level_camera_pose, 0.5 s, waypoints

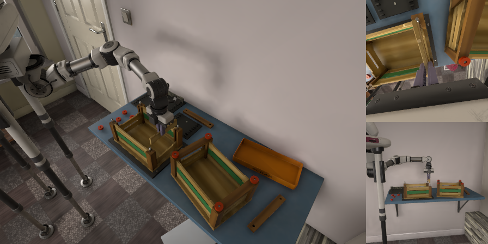R -89 676 628, 0 100 0, 75 0 -66, 7. Base. Camera 873, 0 70 71, 100 -1 0
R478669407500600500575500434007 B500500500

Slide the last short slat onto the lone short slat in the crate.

R478675406500600500575500434000
